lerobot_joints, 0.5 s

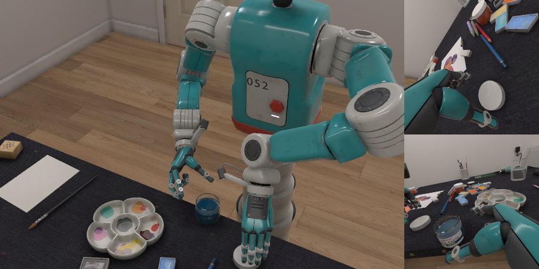R joints -30 28 -12 133 13 -19 73, 260 -71 44, 37 83 -42, 92 -39 4, 63, tips 10 -8 81, 16 69 82, 4 70 83, -7 26 44, -14 25 39. L joints 106 26 -129 122 -137 77 -51, 336 79 46, 0 0 -100, -95 -31 0, 63, tips 10 8 81, 14 -69 82, 3 -70 83, -8 -70 80, -19 -69 68. Torso joints 294. Camera 805 246 661, -69 -38 -61, -48 88 -1
{"right_j1.pos": -30.0, "right_j2.pos": 27.5, "right_j3.pos": -12.1, "right_j4.pos": 133.2, "right_j5.pos": 13.3, "right_j6.pos": -18.7, "right_j7.pos": 73.1, "right_grip.pos": 100, "right_thumb_x.pos": 9.9, "right_thumb_y.pos": -7.8, "right_thumb_z.pos": 81.3, "right_index_x.pos": 15.9, "right_index_y.pos": 69.4, "right_index_z.pos": 82.1, "right_middle_x.pos": 4.2, "right_middle_y.pos": 69.8, "right_middle_z.pos": 82.7, "right_ring_x.pos": -6.6, "right_ring_y.pos": 26.3, "right_ring_z.pos": 43.8, "right_little_x.pos": -13.8, "right_little_y.pos": 25.3, "right_little_z.pos": 39.5, "left_j1.pos": 105.7, "left_j2.pos": 26.4, "left_j3.pos": -129.2, "left_j4.pos": 122.3, "left_j5.pos": -137.2, "left_j6.pos": 76.6, "left_j7.pos": -50.8, "left_grip.pos": 100, "left_thumb_x.pos": 9.9, "left_thumb_y.pos": 7.6, "left_thumb_z.pos": 81.3, "left_index_x.pos": 13.9, "left_index_y.pos": -69.4, "left_index_z.pos": 82.1, "left_middle_x.pos": 2.6, "left_middle_y.pos": -69.7, "left_middle_z.pos": 82.7, "left_ring_x.pos": -8.3, "left_ring_y.pos": -70.2, "left_ring_z.pos": 80.2, "left_little_x.pos": -18.6, "left_little_y.pos": -68.7, "left_little_z.pos": 67.6, "t1.pos": 294.2}

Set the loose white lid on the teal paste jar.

{"right_j1.pos": -22.3, "right_j2.pos": 19.3, "right_j3.pos": -18.6, "right_j4.pos": 124.7, "right_j5.pos": 9.4, "right_j6.pos": -19.5, "right_j7.pos": 69.9, "right_grip.pos": 100, "right_thumb_x.pos": 9.8, "right_thumb_y.pos": -7.6, "right_thumb_z.pos": 81.3, "right_index_x.pos": 15.4, "right_index_y.pos": 69.4, "right_index_z.pos": 82.1, "right_middle_x.pos": 3.6, "right_middle_y.pos": 69.8, "right_middle_z.pos": 82.7, "right_ring_x.pos": -6.2, "right_ring_y.pos": 26.4, "right_ring_z.pos": 43.8, "right_little_x.pos": -13.5, "right_little_y.pos": 25.4, "right_little_z.pos": 39.3, "left_j1.pos": 100.2, "left_j2.pos": 24.2, "left_j3.pos": -130.8, "left_j4.pos": 116.9, "left_j5.pos": -141.7, "left_j6.pos": 74.8, "left_j7.pos": -49.2, "left_grip.pos": 100, "left_thumb_x.pos": 9.9, "left_thumb_y.pos": 7.6, "left_thumb_z.pos": 81.3, "left_index_x.pos": 13.9, "left_index_y.pos": -69.4, "left_index_z.pos": 82.1, "left_middle_x.pos": 2.6, "left_middle_y.pos": -69.7, "left_middle_z.pos": 82.7, "left_ring_x.pos": -8.3, "left_ring_y.pos": -70.2, "left_ring_z.pos": 80.2, "left_little_x.pos": -18.5, "left_little_y.pos": -68.7, "left_little_z.pos": 67.6, "t1.pos": 294.2}
